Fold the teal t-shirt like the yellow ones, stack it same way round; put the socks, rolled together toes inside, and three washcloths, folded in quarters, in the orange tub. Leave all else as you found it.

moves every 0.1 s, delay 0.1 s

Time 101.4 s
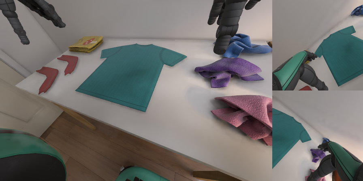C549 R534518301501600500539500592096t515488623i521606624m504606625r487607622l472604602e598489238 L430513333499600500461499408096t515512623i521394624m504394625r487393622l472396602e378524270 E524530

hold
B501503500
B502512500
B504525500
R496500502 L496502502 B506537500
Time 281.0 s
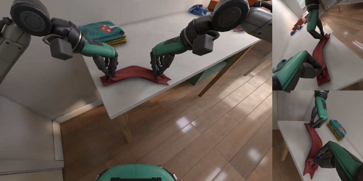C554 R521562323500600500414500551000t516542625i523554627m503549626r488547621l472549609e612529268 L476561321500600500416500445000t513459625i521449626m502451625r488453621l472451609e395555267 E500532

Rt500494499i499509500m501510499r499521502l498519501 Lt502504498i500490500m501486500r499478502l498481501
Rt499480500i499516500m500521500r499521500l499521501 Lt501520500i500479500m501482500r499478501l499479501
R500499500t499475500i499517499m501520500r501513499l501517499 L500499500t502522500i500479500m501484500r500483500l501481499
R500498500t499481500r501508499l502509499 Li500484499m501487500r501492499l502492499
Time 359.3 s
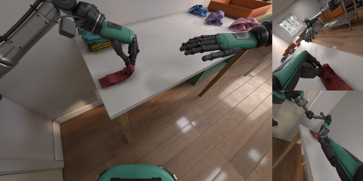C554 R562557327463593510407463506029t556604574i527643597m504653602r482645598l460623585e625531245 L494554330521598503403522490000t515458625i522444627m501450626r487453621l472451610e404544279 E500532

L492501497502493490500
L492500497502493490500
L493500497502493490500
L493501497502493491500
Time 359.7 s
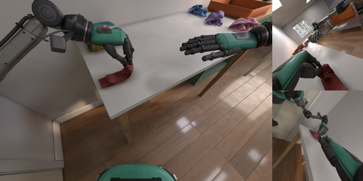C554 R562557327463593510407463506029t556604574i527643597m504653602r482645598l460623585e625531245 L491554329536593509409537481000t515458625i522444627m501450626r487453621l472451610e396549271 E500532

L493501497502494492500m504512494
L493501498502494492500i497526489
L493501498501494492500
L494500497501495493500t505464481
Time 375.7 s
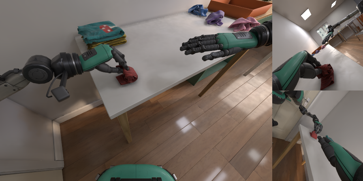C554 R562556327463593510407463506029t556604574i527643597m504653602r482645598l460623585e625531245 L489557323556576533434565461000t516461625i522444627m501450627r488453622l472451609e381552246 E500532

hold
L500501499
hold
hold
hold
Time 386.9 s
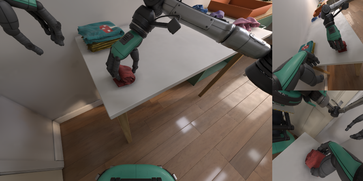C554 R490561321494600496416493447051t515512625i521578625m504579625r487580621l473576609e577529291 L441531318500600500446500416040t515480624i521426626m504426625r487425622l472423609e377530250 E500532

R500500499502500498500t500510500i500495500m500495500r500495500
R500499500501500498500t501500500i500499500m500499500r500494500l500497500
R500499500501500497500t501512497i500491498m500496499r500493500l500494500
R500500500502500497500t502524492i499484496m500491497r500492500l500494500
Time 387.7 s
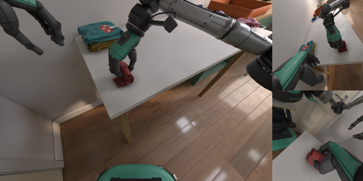C554 R490562321502600501416502446008t516537621i520559623m504561623r487560622l473563609e576527292 L441531318500600500446500416040t515480624i521426626m504426625r487425622l472423609e377530250 E500532

R500499499502500498500t500501501i500496500r500497500l500497500
R500499499502500498500t500500501i500497500r500497500l500497500
R500500500502500497500t500500501m500498500r500497500l500497500
Rt500499500r500497500l500497500
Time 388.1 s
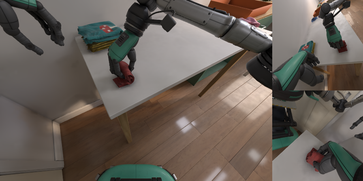C554 R491562321505600503416506447011t515534623i521559625m504560625r487557622l472559609e575526292 L441531318500600500446500416040t515480624i521426626m504426625r487425622l472423609e377530250 E500532

R500500500501500498500i500498500
R500500499502500497500l500498500
R500499499502500497500t500501500
R500499499501500498500t500500501i500499500
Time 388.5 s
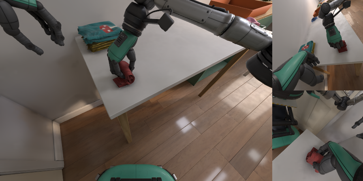C554 R491562321510599506416511447013t515531624i521558625m504559625r487554622l472556609e574524292 L441531318500600500446500416040t515480624i521426626m504426625r487425622l472423609e377530250 E500532

R500500500501500499500
Rm500499501r500499500
Ri500498500r500498500l500499500
Rt500502500
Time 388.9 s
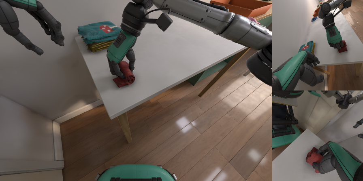C554 R491562321512599507416514447014t515530625i521558625m504559625r487553622l472555609e574524292 L441531318500600500446500416040t515480624i521426626m504426625r487425622l472423609e377530250 E500532

Rm500498500r500498500l500498500
Rt500503499i500498499
R500499500i500497499r500498500
R500495500t500503499m500498499l501499500
R500491499500501499500
R501488499i500498500e500490499
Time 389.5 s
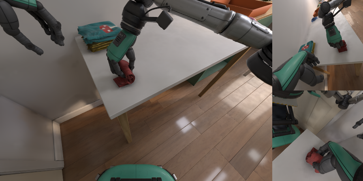C554 R491561321512599507416514447011t515530624i521557625m504557626r487551622l472553609e574524292 L441531318500600500446500416040t515480624i521426626m504426625r487425622l472423609e377530250 E500532

R501487500501501499500m500499500
R502485500501502499500
R503484500501502498500
R505484501501503498500
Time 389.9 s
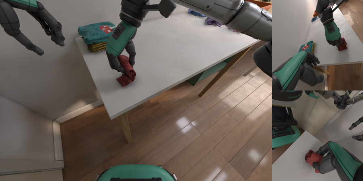C553 R491555322514599508415516449011t515530625i521557626m504556626r487550622l473552609e573520292 L441532318500600500446500416040t515480624i521426626m504426625r487425622l472423609e377530250 E500532

R505484501501504498500
R507485501501504499500
R509486502501505499500
R510488502500505499500
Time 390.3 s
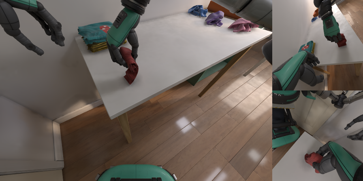C554 R494549322517598509413519454011t515530625i521556626m504556626r487550622l473552609e574517292 L441532318500600500446500416040t515480624i521426626m504426625r487425622l472423609e377530250 E500532

R510489502500504499500
R509491502501503499500
R507493501501503499500
R504496500500502499500
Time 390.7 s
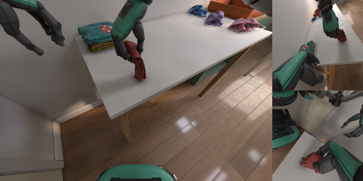C554 R498544323518598508411520460011t515530625i521556626m504556626r487550622l473552609e577515290 L441532318500600500446500416040t515480624i521426626m504426625r487425622l472423609e377530250 E500532

hold
hold
R500500500
hold
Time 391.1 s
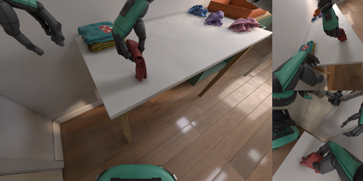C554 R499544323519598508410521461011t515530625i521556626m504556626r487550622l473552609e578514290 L441532318500600500446500416040t515480624i521426626m504426625r487425622l472423609e377530250 E500532

hold
hold
hold
hold
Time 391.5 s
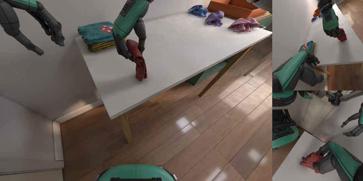C554 R499544323519598508410521461011t515530625i521556626m504556626r487550622l473552609e578514290 L441532318500600500446500416040t515480624i521426626m504426625r487425622l472423609e377530250 E500532

hold
hold
hold
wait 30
R503496500500502500500
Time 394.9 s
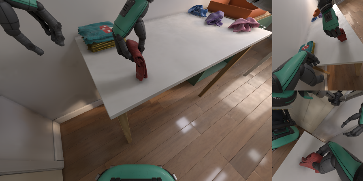C554 R499544323519598508410521461011t515530625i521556626m504556626r487550622l473552609e578514290 L441532318500600500446500416040t515480624i521426626m504426625r487425622l472423609e377530250 E500532

R506493501500505500500
R508491502500506501500e508492496
R509490502500507501500e510493495
R511487502500509501500
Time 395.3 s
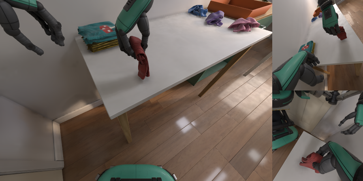C554 R501542324519598507408520466011t515530625i521556626m504556626r487550622l473552609e580512289 L441531318500600500446500416040t515480624i521426626m504426625r487425622l472423609e377530250 E500532

R513486502500510500500
R514484502500511500500
R515484502500511501500
R517484502500512501500
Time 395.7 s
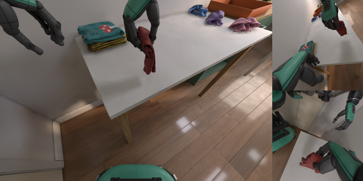C554 R506536325519598504404520479011t515530625i521556626m504556626r487550622l473552609e584510287 L441531318500600500446500416040t515480624i521426626m504426625r487425622l472423609e377530250 E500532

R518484503500513501500
R518484503500514500500
R519486503500515500500
R520488503500515501500
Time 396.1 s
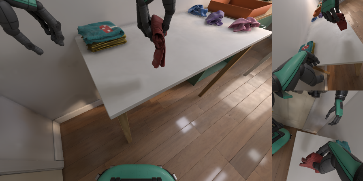C554 R515528326519598500402519501011t515530625i521556626m504556626r487550622l473552609e590508283 L441531318500600500446500416040t515480624i521426626m504426625r487425622l472423609e377530250 E500532

R521490503500515501500e517493487
R522492503500516500500e517495486
R522493502501516500500e517498487
R522494502501516500500
